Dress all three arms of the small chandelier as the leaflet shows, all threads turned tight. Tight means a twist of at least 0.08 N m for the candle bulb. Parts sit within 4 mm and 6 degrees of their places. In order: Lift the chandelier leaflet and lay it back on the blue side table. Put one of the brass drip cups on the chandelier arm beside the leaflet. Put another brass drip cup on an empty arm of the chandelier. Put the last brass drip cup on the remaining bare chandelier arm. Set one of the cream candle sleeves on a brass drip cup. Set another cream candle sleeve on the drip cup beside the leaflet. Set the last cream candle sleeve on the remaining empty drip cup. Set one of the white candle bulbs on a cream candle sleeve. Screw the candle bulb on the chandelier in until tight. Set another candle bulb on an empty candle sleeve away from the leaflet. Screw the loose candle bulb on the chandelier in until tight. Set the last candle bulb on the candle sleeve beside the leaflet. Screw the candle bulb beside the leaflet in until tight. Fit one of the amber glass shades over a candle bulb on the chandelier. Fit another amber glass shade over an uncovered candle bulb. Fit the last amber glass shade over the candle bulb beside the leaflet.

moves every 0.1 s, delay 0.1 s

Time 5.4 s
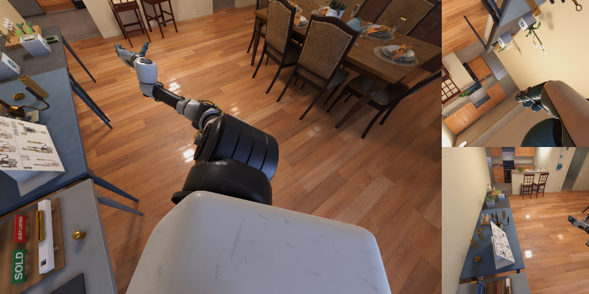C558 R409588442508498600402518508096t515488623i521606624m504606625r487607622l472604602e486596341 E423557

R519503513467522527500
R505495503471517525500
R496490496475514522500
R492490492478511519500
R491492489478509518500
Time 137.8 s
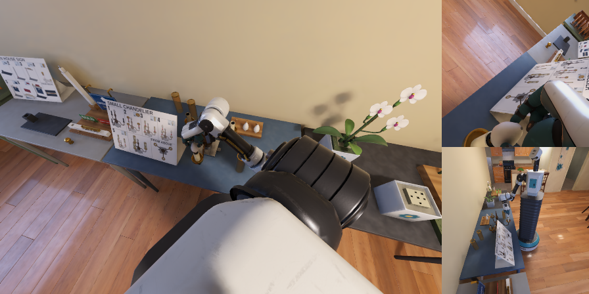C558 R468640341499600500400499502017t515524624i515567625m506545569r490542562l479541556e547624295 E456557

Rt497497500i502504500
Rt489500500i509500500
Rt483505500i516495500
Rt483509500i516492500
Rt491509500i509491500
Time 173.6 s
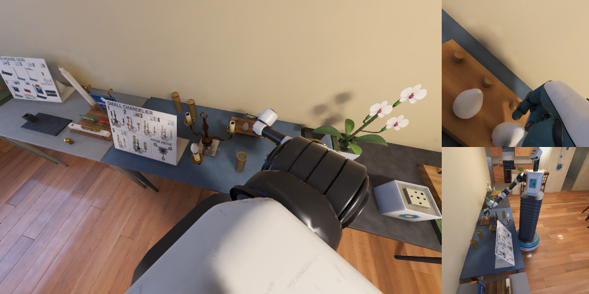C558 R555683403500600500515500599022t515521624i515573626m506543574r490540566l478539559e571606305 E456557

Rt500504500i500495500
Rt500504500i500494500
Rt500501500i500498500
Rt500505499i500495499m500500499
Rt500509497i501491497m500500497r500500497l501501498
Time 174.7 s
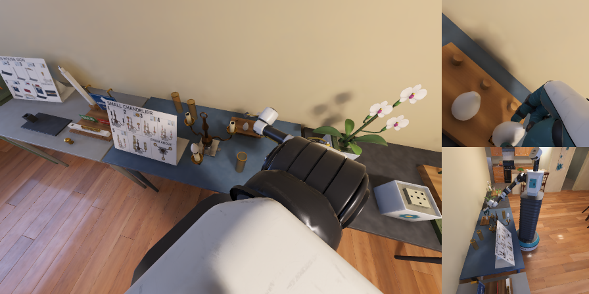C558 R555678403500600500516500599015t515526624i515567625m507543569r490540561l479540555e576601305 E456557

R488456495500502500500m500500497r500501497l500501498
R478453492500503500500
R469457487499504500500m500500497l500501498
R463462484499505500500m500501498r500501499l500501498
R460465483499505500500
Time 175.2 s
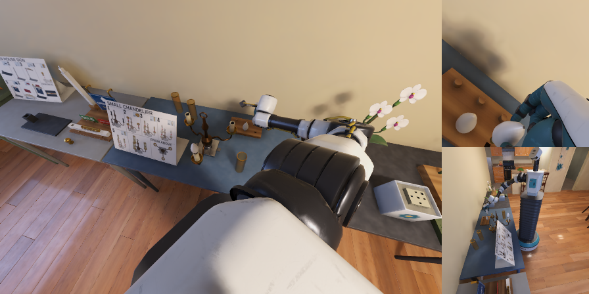C558 R545657399500600501521499598015t515526624i515567625m507544564r490541557l478541552e586582312 E456557

R459467483499504500500
R459468483500503500500m500501499r499501499
R459468484500502500500
R461469484500502500500
R464473486
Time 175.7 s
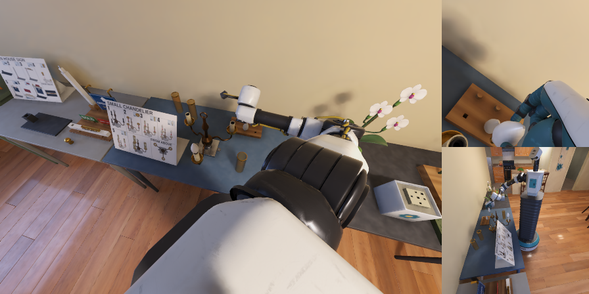C558 R526641391500600501527499596015t515526624i515567625m507545563r490542556l478542551e580591312 E456557

R472479489
R483487493499501499500
R492494497
R497498499500500500500
hold
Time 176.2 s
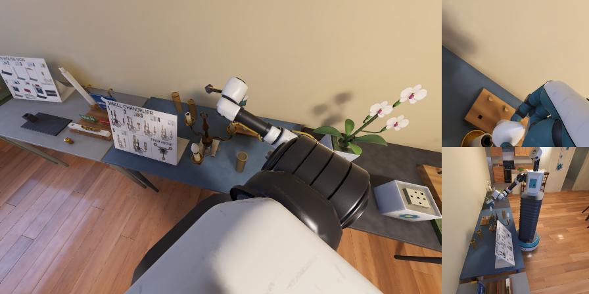C558 R514632386500600500528500596015t515526624i515567625m507545563r490542556l478542551e565607310 E456557

hold
hold
R499498499
hold
R498499500
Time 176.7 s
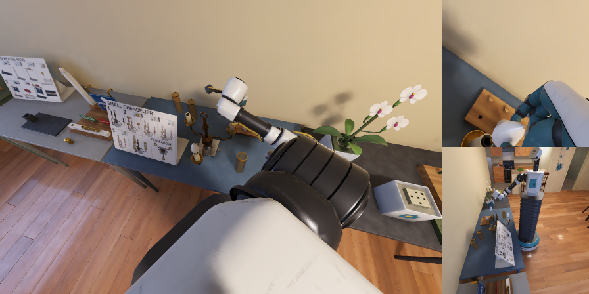C558 R514632386500600500528500596015t515526624i515567625m507545563r490542556l478542551e565607310 E456557

hold
R499499499
hold
R499499499
R500505500
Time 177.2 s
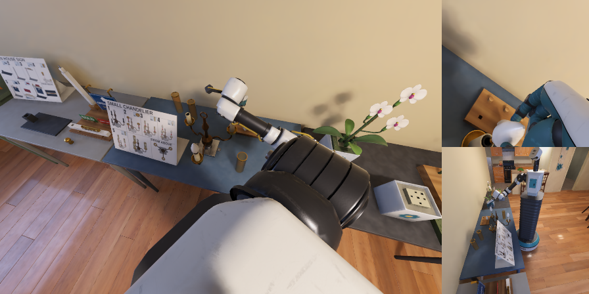C558 R514633386500600500528500596015t515526624i515567625m507545563r490542556l478542551e565607310 E456557

R501513501
R501517500
R500515500
R499509499
hold
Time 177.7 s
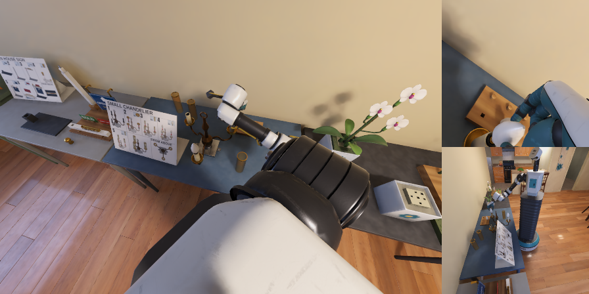C558 R515640387500600500528500596016t515526624i515567625m507545563r490542556l478542551e564610307 E456557

Rt502512498r500501499
hold
Rt501512497i502488497r500500501
Rt500502499i500498499m500500502r500499502l500500501
Rt500495500i500505500r500499502l500499502
Rt496496500i503504500m500500503r500499502
Rt490499500i510501500r500500502l501499502
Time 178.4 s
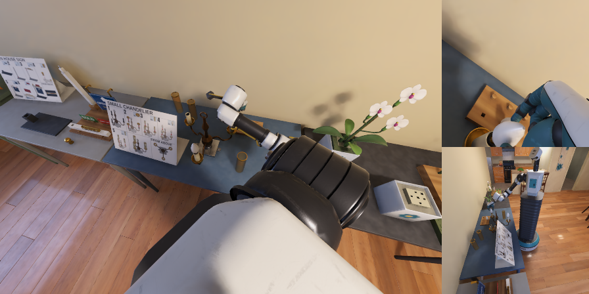C558 R515640387500600500528500596018t515524624i515569625m507545564r490542558l478541552e563610307 E456557

Rt485505500i515496500m500500502r500500502
Rt485508500i515492500m500500502r500500502l501500502
Rt492509500i508492500
Rt501510500i499490499
Rt508512499i493488497m500500501r500500501
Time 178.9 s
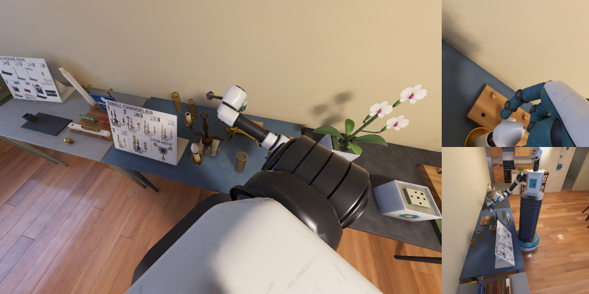C558 R515640387500600500528500596011t497529624i534564625m507545568r490541561l479540555e563611306 E456557

Rt510512499i492488497
Rt511508499i493491497l500500501
Rt512507499
R500499500t512507499i493492497m500500501
Rt513508498i493492496
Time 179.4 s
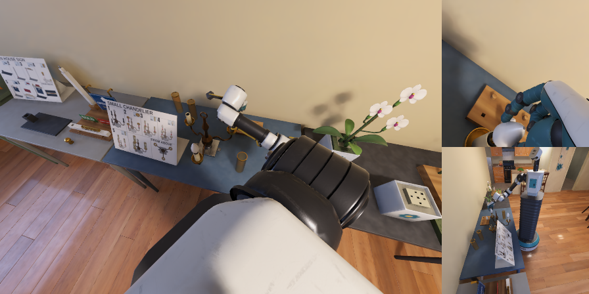C558 R515640387500600500528500596007t500531624i530561626m507545569r490541562l478540556e563610307 E456557

Rt513510497i492492496
Rt513511496i492491496
Rt512513496i493489496
Rt510514496i495488496
Rt508515496i498488497r500500501
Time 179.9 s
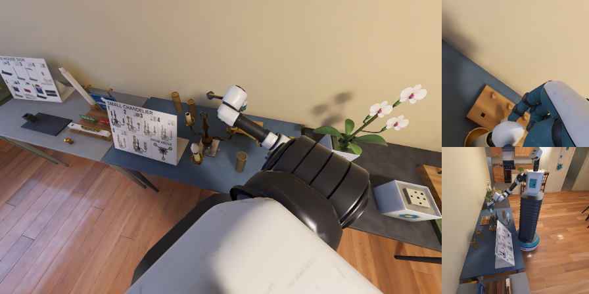C558 R515640387500600500528500596016t513525624i517566625m507545569r490541562l478540556e563610307 E456557

Rt502499499i498502500
Rt501497499i499505500
Rt498497500i500504500
Rt492498500i506502500
Rt485502500i514498500
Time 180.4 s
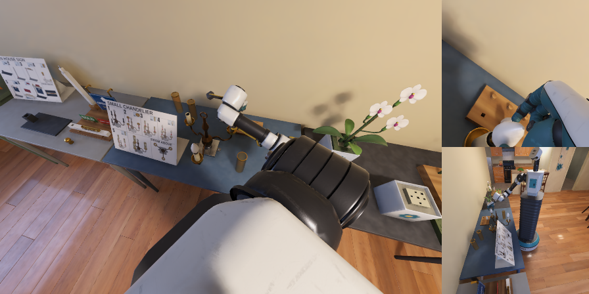C558 R515640387500600500528500596021t517522624i514571625m507545569r490541562l478540556e563610307 E456557

R499499499t483507500i517493500
Rt488510500i512491500
Rt497510500i503491499
Rt506512500i496489498
Rt510512499i493488497
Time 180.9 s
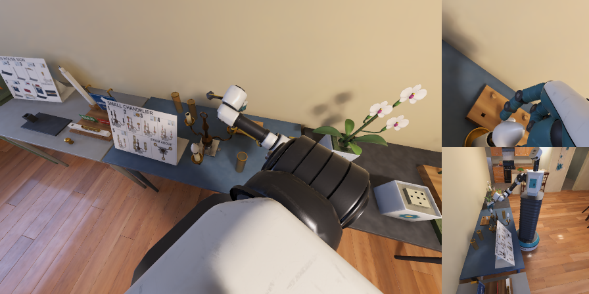C558 R515640387500600500528500596006t498532624i532561625m507545569r490541562l478540556e563610307 E456557

Rt511508500i494491498
Ri494492497
Rt512507499i493492497
Rt512508498i492492496
Rt514508497i492492496
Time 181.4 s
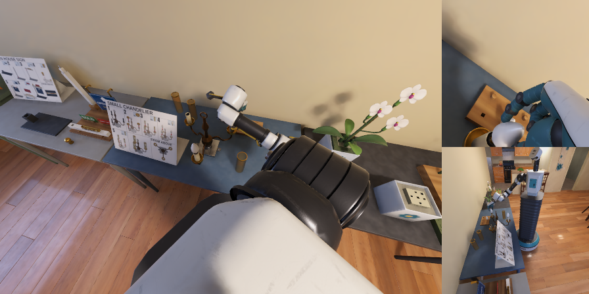C558 R515640387500600500528500596009t502530625i529562626m507545569r490541562l478540556e563610307 E456557

Rt514510497i492491496
Rt513512496i493490496
Rt512513496i494489496
Ri497488497
Rt504500499i498501500
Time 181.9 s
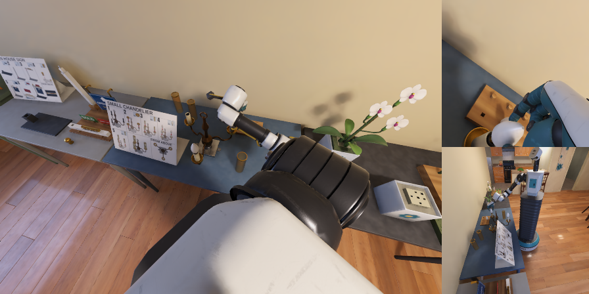C558 R515640387500600500528500596016t514525624i516567625m507545569r490541562l478540556e563610306 E456557

Rt502497499i499504500
Rt501496500i499504500
Rt496497500i504503500
Rt488501500i511499500
Rt482506500i516494500
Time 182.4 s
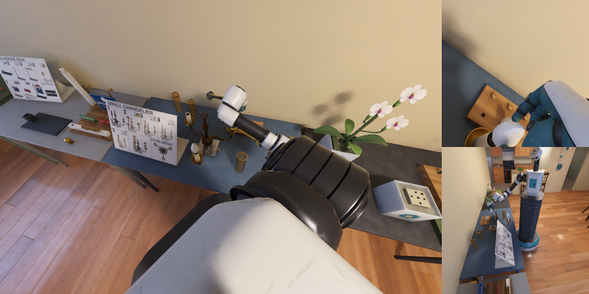C558 R515640387500600500528500596022t514521624i517572625m507545569r490541562l478540556e563610306 E456557

Rt484509500i515492500
Rt493509500i507491499
Rt503511500i498490499
Rt509513499i492488497
Rt511508500
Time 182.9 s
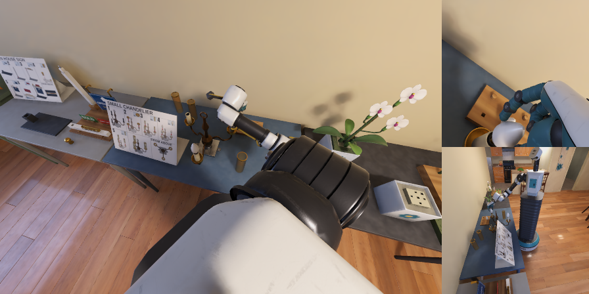C558 R515640387500600500528500596005t498532624i532560625m507545569r490541562l478540556e563610307 E456557

Rt511507500
Rt511507499i494492497
Rt512508498i493492496
Rt513508497i492492496
Rt513510497i492491496
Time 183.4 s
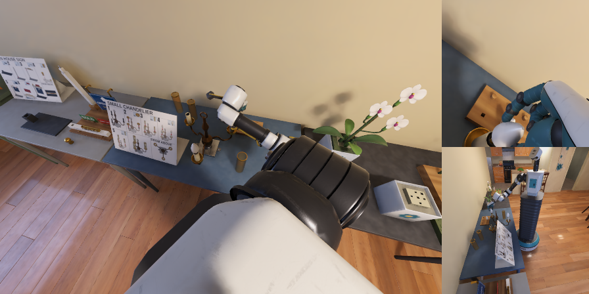C558 R515640387500600500528500596009t502529624i528562625m507545569r490541562l478540556e563610307 E456557

Rt513511497i493490497
Rt512513497i494489497
Ri495488497
Rt505500500i496501500
Rt502498499i498503500
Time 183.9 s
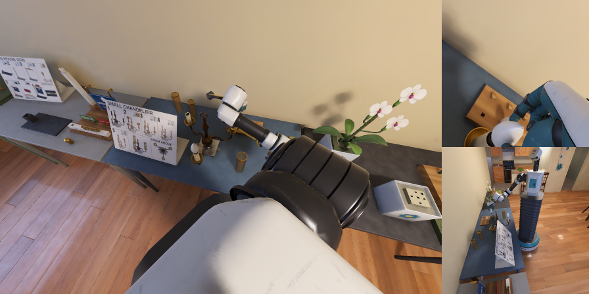C558 R515640387500600500528500596016t515525625i516567626m507545569r490541562l478540556e563610307 E456557

Rt501496499i499505499
Rt498497499i501503499
Rt491499500i508501500
R499499499t484504500i515496500
Rt483508500i517492500
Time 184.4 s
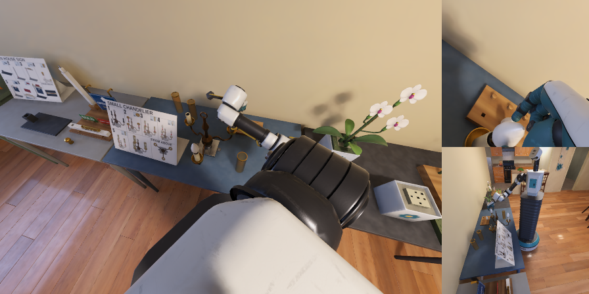C558 R515640387500600500528500596022t510521624i520571625m507545569r490541562l478540556e563611306 E456557

Rt489509500i510491500
Rt499510500i501491499
Rt507512500i494488498
Rt510512499i492488497
Rt511507500i494491498
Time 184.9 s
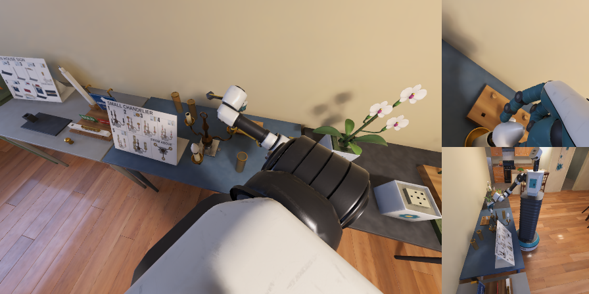C558 R515640387500600500528500596005t498533624i531560625m507545569r490541562l478540556e563611306 E456557

Rt511507499i494492497
Rt512507499
Rt513508498i493492496
Rt513509497i492491496
Rt514510497i492491496
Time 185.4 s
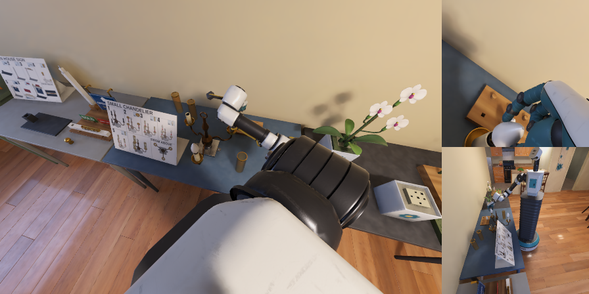C558 R515640387500600500528500596011t504528625i526564626m507545569r490541562l478540556e563610306 E456557

Rt513511496i493489496
Rt511513496i494488496
Rt509514496
Rt503499500i498502500
Rt501496500i499505500
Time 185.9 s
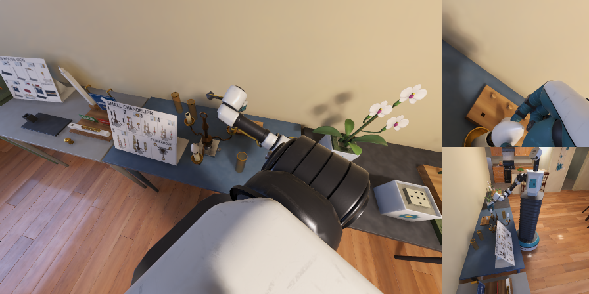C558 R515640387500600500528500596016t516525624i515567625m507545569r490541562l478540556e563611306 E456557

R498499500
Rt494498500i505502500
Rt487502500i513498500
Rt482506500i517494500
Rt485508500i513492500
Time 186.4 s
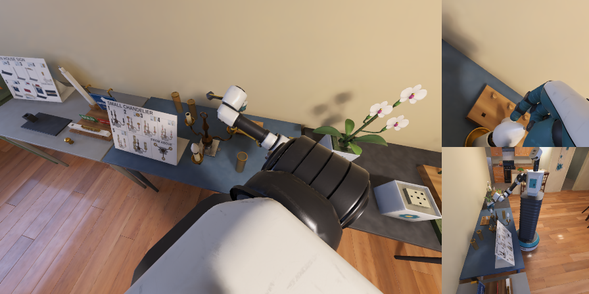C558 R515640387500600500528500596020t507523625i524570625m507545569r490541562l478540556e563611306 E456557

Rt495510499i505491499
Rt505512499i497489498
Rt510513499i493487497
Rt511508500i493491498
Rt511507500
